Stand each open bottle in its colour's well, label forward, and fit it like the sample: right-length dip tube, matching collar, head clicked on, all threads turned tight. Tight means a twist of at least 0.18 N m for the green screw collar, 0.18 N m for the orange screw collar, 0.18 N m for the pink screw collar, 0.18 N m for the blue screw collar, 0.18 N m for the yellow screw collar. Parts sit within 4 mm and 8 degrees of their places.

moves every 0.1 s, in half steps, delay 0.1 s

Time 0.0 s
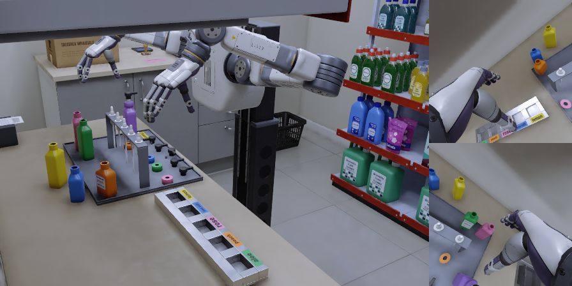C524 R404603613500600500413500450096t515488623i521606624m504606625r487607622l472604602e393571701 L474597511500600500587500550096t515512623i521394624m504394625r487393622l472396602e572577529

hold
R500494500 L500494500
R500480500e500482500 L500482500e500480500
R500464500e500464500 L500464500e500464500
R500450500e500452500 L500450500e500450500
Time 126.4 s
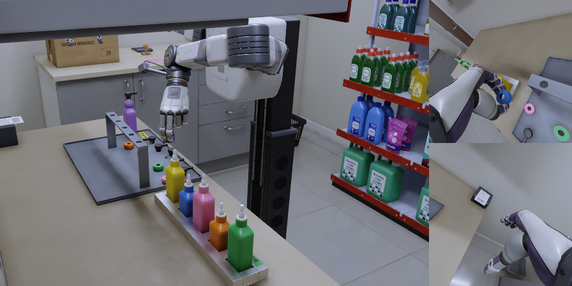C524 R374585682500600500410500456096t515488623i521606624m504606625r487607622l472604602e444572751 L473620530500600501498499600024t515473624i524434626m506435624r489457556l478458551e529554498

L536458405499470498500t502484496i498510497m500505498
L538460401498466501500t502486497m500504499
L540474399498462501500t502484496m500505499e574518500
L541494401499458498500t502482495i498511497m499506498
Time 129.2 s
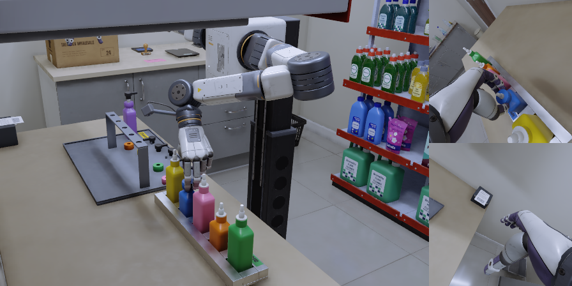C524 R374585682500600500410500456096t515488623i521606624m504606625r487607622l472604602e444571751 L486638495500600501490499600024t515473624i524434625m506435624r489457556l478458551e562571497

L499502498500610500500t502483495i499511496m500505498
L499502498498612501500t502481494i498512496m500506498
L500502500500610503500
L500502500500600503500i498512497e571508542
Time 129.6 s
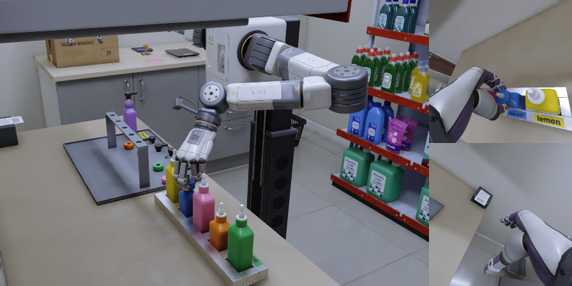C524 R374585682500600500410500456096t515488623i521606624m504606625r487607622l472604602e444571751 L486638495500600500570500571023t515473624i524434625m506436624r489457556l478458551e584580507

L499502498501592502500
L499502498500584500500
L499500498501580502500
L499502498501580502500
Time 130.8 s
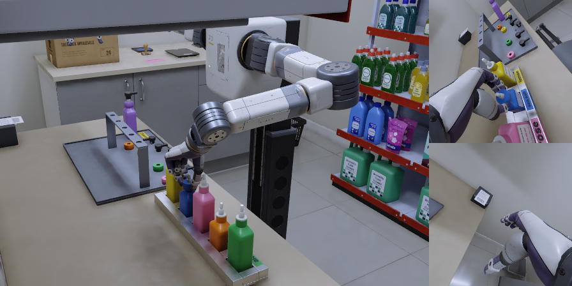C524 R374585682500600500410500456096t515488623i521606624m504606625r487607622l472604602e444571751 L486639495500600500549500413023t515473624i524434625m506436624r489457556l478458551e569575499

L498502501500612500500
L500502500499612498500
L501502502499610498500
L501502502499610498500e424486495
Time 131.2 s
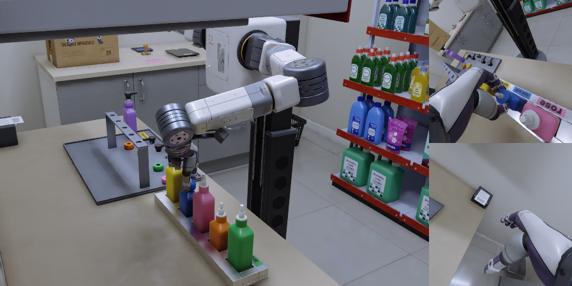C524 R374586682500600500410500456096t515488623i521606624m504606625r487607622l472604602e444571751 L486639495500600500464500407023t515473624i524434625m506436624r489457556l478458551e550572495

L500502500499610498500
L500502500499610498500
L500502500500602500500
L500500500500566500500t502485496i499511497m500504499e480488501
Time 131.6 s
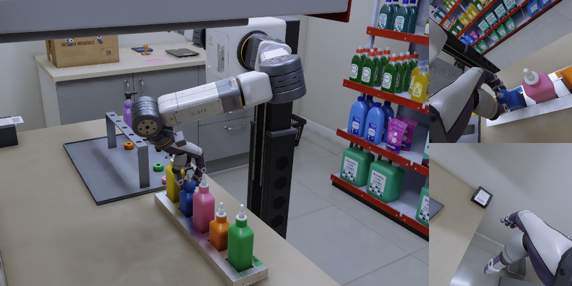C524 R374586682500600500410500456096t515488623i521606624m504606625r487607622l472604602e443572751 L486639495500600500414500449023t515473624i524434625m506436624r489457556l478458551e539571495

Lt501487496i499510497m500503499
Lt501488497i499509498
L500502500500500500500
Lm500503499
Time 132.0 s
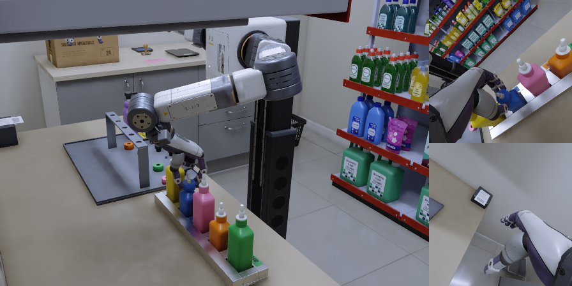C524 R374585682500600500410500456096t515488623i521606624m504606625r487607622l472604602e443572751 L486639495500600500409500459024t515473624i524434625m506436625r489457556l478458551e537569495

Lt501491498i499507498m500502500
L500500500500498500500t500497499i500502499m500501500
L502500499500492500500t500501500i500499500m500499500
L502502499500470500500t500503500i500497500m500497500
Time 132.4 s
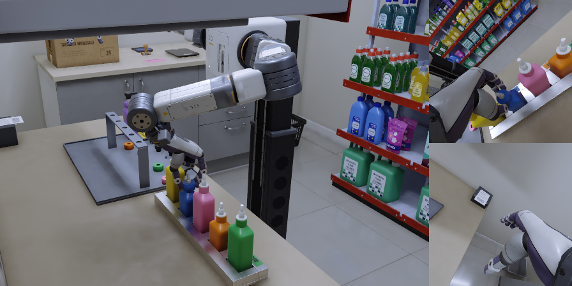C524 R374586682500600500410500456096t515488623i521606624m504606625r487607622l472604602e443572751 L486639495500600500410500456027t515475624i525432625m506435625r489457556l478458551e537569495

L500502500500444500500t500505500i500495500m500495500
L500500500500420500500t500506500i499493500m500492500r500500503l501502502
L502500499498404501500i499496500m500494500r500501504l501503503
L502500499500398500500t500501500r500502507l500502505e558504503
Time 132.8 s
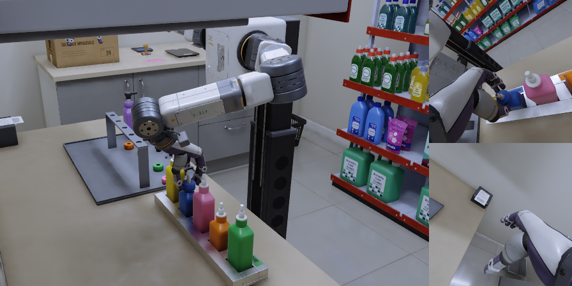C524 R374586682500600500410500456096t515488623i521606624m504606625r487607622l472604602e444572751 L486639495501600500442500419039t515481624i524426625m506427625r490458559l479460553e543572495

L502500499501394502500r500501504
L500498500500396503500r500499503l501500502
L503500500498396501500r500500502l501500502
L502500499500396500500r500500502
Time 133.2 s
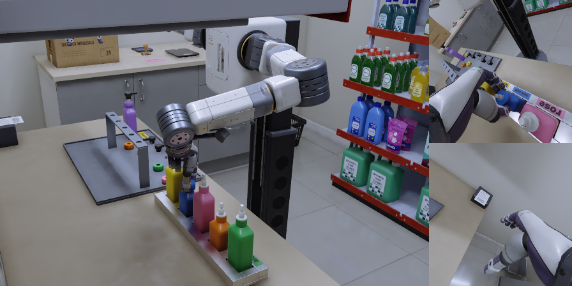C524 R374586682500600500410500456096t515488623i521606624m504606625r487607622l472604602e444572751 L486639495501600499522499402039t515480624i524426625m506426625r490459564l479461557e559573497

L500500500501396502500l500500502
L500500500500396503500r500500501
L501500502498396501500r500501501l500500501
L501500502498398501500
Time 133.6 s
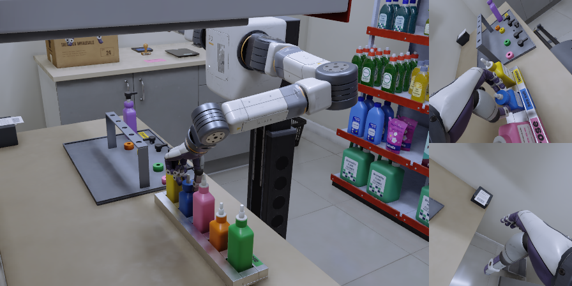C524 R374585682500600500410500456096t515488623i521606624m504606625r487607622l472604602e444572751 L486639495501600500582499443039t515480624i524426625m506426625r490459565l478461559e577576503

L500500500498402501500r500501501e569516540
L500500500498406501500
L498500501501414502500
L498500501501430502500
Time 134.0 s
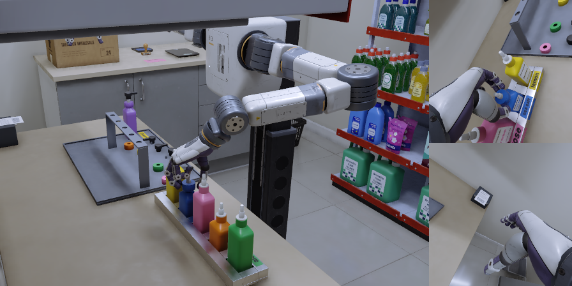C524 R374585682500600500410500456096t515488623i521606624m504606625r487607622l472604602e443572751 L486639495500600500600500497039t515480624i524426625m506426625r490460566l478461559e589578509

L498498501501462502500
L499498498500486500500
hold
L500502500500500500500
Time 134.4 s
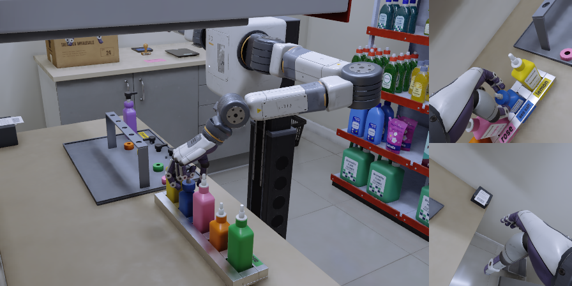C524 R374585682500600500410500456096t515488623i521606624m504606625r487607622l472604602e443572751 L486639495500600500599500514039t515480624i524426625m506426625r490460566l478461559e590578510

hold
hold
hold
L500500497t500497500i500504500m500503500
Lt500496500i500505500m500504500
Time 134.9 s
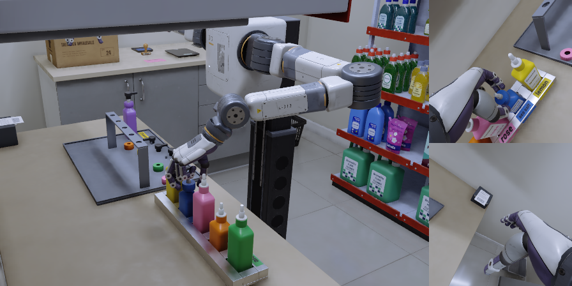C524 R374585682500600500410500456096t515488623i521606624m504606625r487607622l472604602e443572751 L486639495500600500599500514037t515479624i524427625m506427625r490460566l478461559e590578510

L500500497i500505500m500504500
L502500499500504500500t500497500i500505500m500504500
L500500500500528500500t500497500i500504500m500504500
L500502500499554498500t500497500m500504500
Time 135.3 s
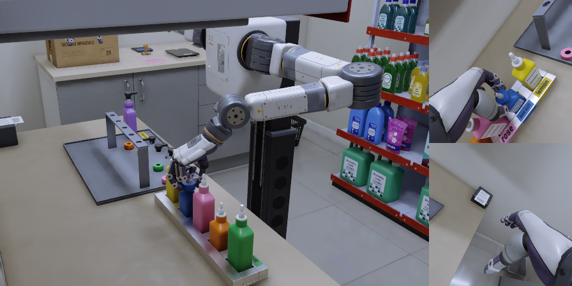C524 R374585682500600500410500456096t515488623i521606624m504606625r487607622l472604602e443572751 L486639495500600500599500511029t515476624i524433626m506432625r490460566l478461559e590578510

L500502500499576498500t500498500m500501500
L499502498500586500500t500493499i499504499m500502499r500499498l501499499
L499502498500596500500t500487497i499507498m500505498r500500497l501499497
L500502500500602500500t500484495i499509497m500507497r500500497
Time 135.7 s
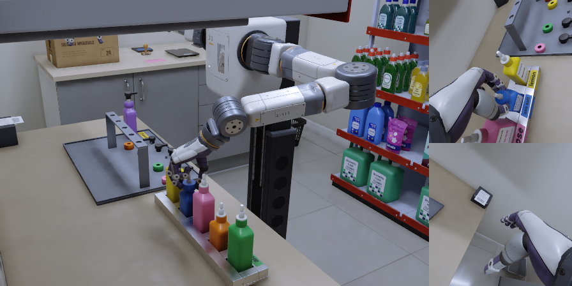C524 R374585682500600500410500456096t515488623i521606624m504606625r487607622l472604602e443572751 L486639495500600500591500458026t516475624i524434626m506433625r490459565l479461558e581577505

L500500500500604500500t500483495i499509497m500507497r500500497l501500498
L500500500500606500500r500500497l501500498e408484464
L497500500500606500500r500500497l500500498
Re503496500 L497500500500606500500r500500497l500500498e402482476
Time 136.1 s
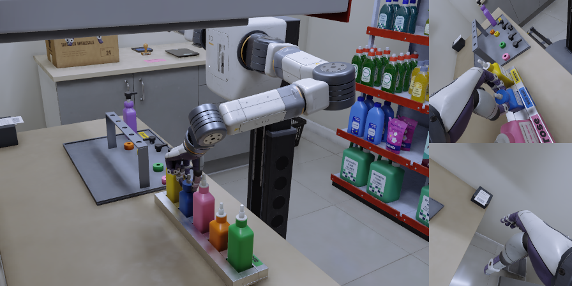C524 R374585682500600500410500456096t515488623i521606624m504606625r487607622l472604602e444571751 L486639495499600500531500405024t516473624i524435625m506434624r490460561l479460555e564574498

L500502500499606498500r500499497l500500498
L500500500499606498500
L500502500499606498500r500499498l500499498e420490493
L500500500499606498500
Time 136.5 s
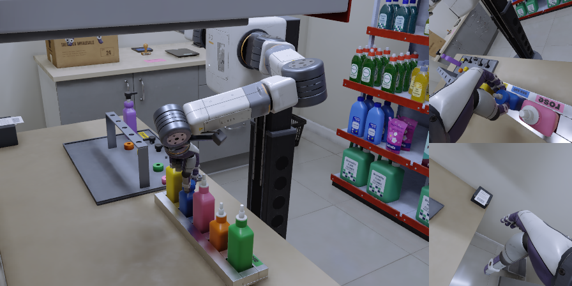C524 R374586682500600500410500456096t515488623i521606624m504606625r487607622l472604602e444571751 L486640495499600501459500409024t516473624i524435625m506434624r490459558l479460552e547572495

L500500500499608498500
L501500502499606498500r500499499l500499499e456486501
L502500499499576498500
L502498499499536498500
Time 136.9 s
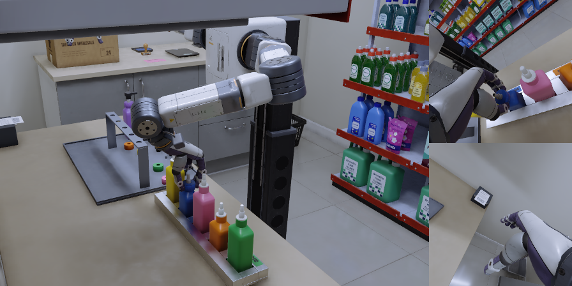C524 R374586682500600500410500456096t515488623i521606624m504606625r487607622l472604602e444572751 L486640495500600500412500452024t515473624i524435625m506434624r490458557l478459551e538570495

L500500500
hold
Lt500485496i499508498r500499499
L500500500500498500500t500493498i499503499m500503499
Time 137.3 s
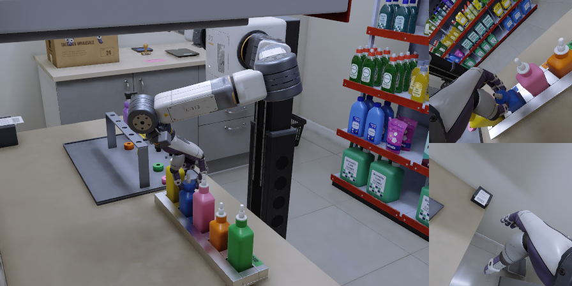C524 R374585682500600500410500456096t515488623i521606624m504606625r487607622l472604602e444572751 L486639495500600500409500459024t515473624i524435625m506434624r490458556l478458551e538570495

L500500500500496500500t500501500i500499500m500499500r500501500
L500500500500478500500t500503500i500497500m500497500r500501501
L502500499500452500500t500504500i500496500m500496500
L502500499500424500500t500504500i500496500m500496500
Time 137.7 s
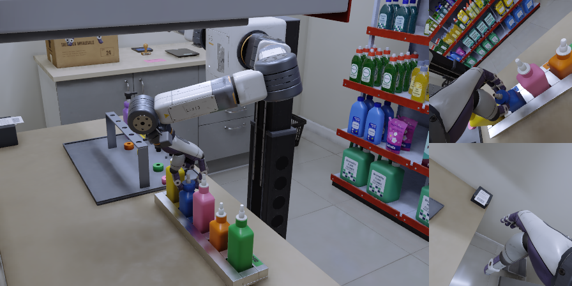C524 R374586682500600500410500456096t515488623i521606624m504606625r487607622l472604602e444572751 L486639495500600500417500445030t515477624i524432625m506431625r490458557l478458551e539570495

L500500500500404500500i500496500m500497500r500501502l500501501
L500502500500394500500i500497500m500498500r500501504l501503503e555504502
L502500499498392501500i500498500m500498500l501502505
L503500500498390501500r500501506
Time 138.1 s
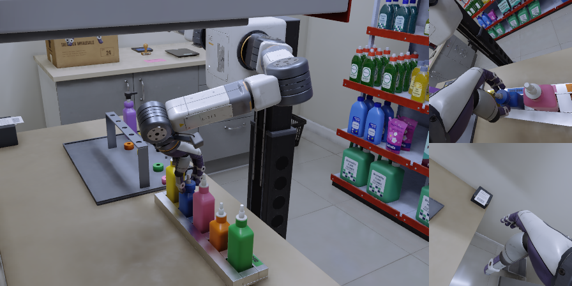C524 R374586682500600500410500456096t515488623i521606624m504606625r487607622l472604602e444572751 L486640495500600499473499404037t515479624i524427625m506427625r490459560l479461554e549572495

L501500502501390502500t500501500i500499500l500500502
L500500500501392502500r500500504l500500502
L500500500498390501500
L500498500498390501500l500500502
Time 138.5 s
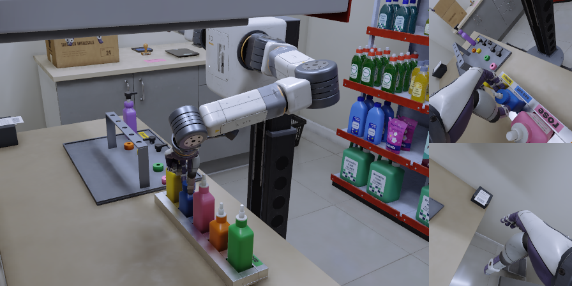C524 R374585682500600500410500456096t515488623i521606624m504606625r487607622l472604602e444572751 L486640494501600500548499412038t515480624i524426625m506426625r491460565l479461557e568575499

L501498502498390501500l500500502
L501500502500396503500
L501500502500404503500e568514539
L498500501498410501500
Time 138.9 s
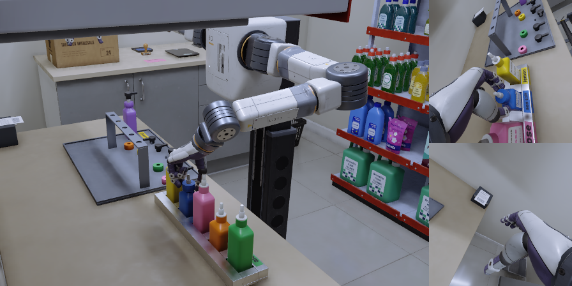C524 R374585682500600500410500456096t515488623i521606624m504606625r487607622l472604602e444572751 L486640495501600500595499468039t515480624i524426625m506426625r491460565l478461559e585577507

L498500501498416501500
L498500501500420500500e523502517
L500500503500420500500
L500498500500420500500
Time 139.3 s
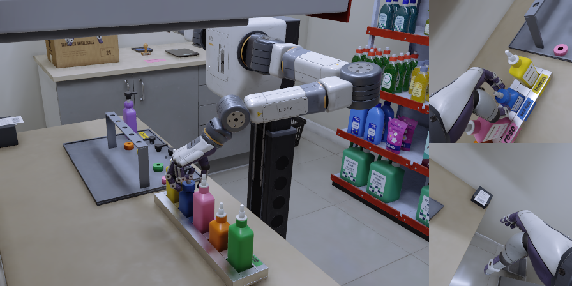C524 R374585682500600500410500456096t515488623i521606624m504606625r487607622l472604602e443572751 L486640495501600500597499524039t515480624i524426625m506426625r491460565l478461559e590578510

L500500500500420500500
L497500497498444501500
L497500497498476501500
hold
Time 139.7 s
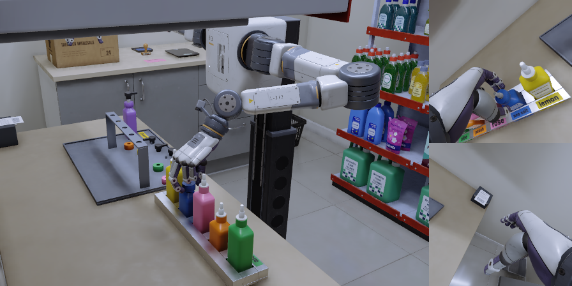C524 R374586682500600500410500456096t515488623i521606624m504606625r487607622l472604602e443572751 L486640495500600500580500560039t515480624i524426625m506426625r491460565l478461559e588578509

hold
L500500503t500497500i500503500m500502500
L501500504t500489500i500511500m500511500
Li500511500
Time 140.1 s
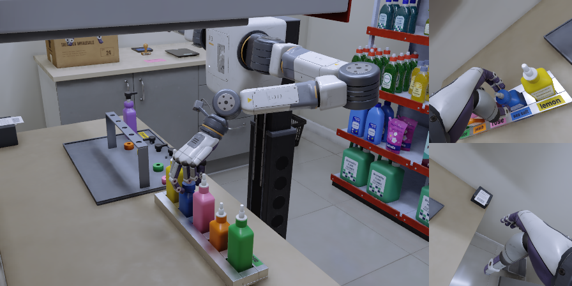C524 R374585682500600500410500456096t515488623i521606624m504606625r487607622l472604602e443572751 L486640495500600500580500560031t515476624i524430625m506430625r491460565l478461559e588578509

L500500500500504500500t500499500i500501500m500501500
L500500500500528500500t501491498i499502499m500501499r500500499l501500499e509506508
L500502500502554499500t502480494i498507497m500506497r500500497l501499498
L502500499500568500500t503474491i498513496m499512495l501500497
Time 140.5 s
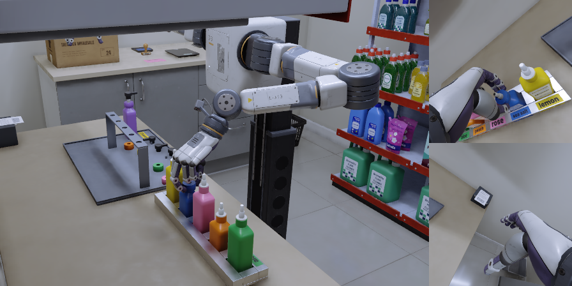C524 R374585682500600500410500456096t515488623i521606624m504606625r487607622l472604602e443572751 L486640495501600500587499549026t515473624i524432625m506432625r491460565l479461558e590578510

L502500499500574500500r500500497l500500497
L499500498500578500500t502473490i498516495m500515494r499500497
L497500500500580500500t501472489i498517495l500500498
L500500500501584502500r500500497l501499498
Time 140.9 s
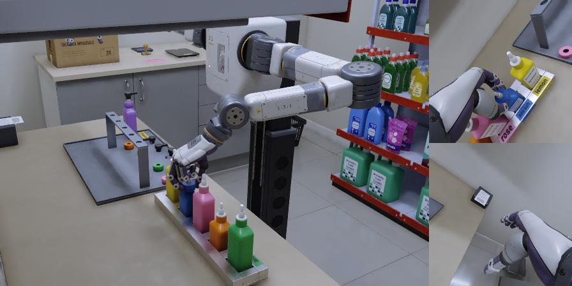C524 R374585682500600500410500456096t515488623i521606624m504606625r487607622l472604602e444572751 L486640495501600500600499499023t516471624i524433625m506433624r490460561l479461555e588577509

L500500500501590502500i498516495l501499498
L498500501500596500500r500499497l500499498
L498500501500600500500
L498500501500600500500
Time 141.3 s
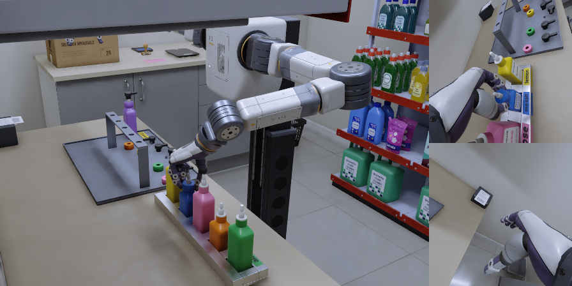C524 R374585682500600500410500456096t515488623i521606624m504606625r487607622l472604602e444572751 L486640495501600499579499439023t516471624i524434625m507433624r490459558l479459552e576576502

L498500501500600500500r500499499l500499499
L498500501500596500500
Re500502500 L500500500500582500500e428490481
L501500502500566500500r499499499
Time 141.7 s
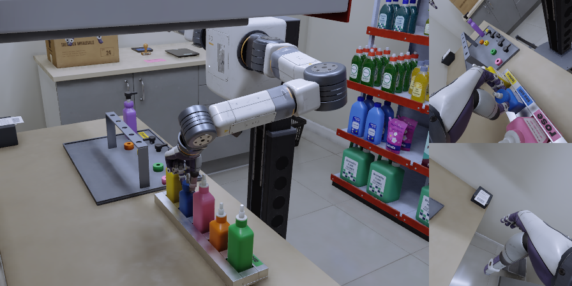C524 R374585682500600500410500456096t515488623i521606624m504606625r487607622l472604602e443572751 L486640495499600500523500403023t516471624i524434625m507433624r490458557l478458551e560575497

L501500502499558498500
L501502502499554498500
L500500500500554500500
L500500500500552500500t497471489m499513495e460490497
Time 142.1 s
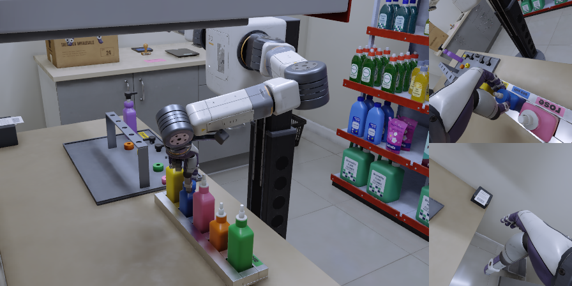C524 R374585682500600500410500456096t515488623i521606624m504606625r487607622l472604602e443572751 L486640495499600499477499403022t521472624i524433625m507435624r489458556l478458551e551574495

L500502500502540499500t494471489
L500500500500492500500
Lt491471489m500510496
hold
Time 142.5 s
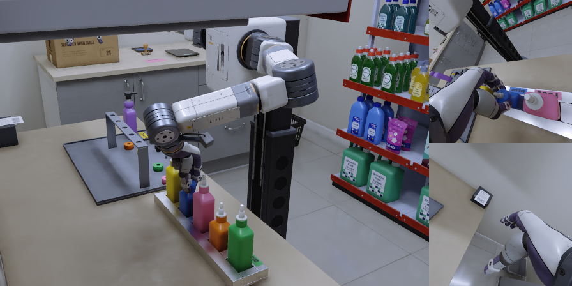C524 R374586682500600500410500456096t515488623i521606624m504606625r487607622l472604602e444571751 L486640495499600500472499404022t520472624i524434625m505435625r489458556l478458551e550573495

hold
Lt493471488m501512495
L500500500500502500500
L501500502500510500500t492471488i498515495
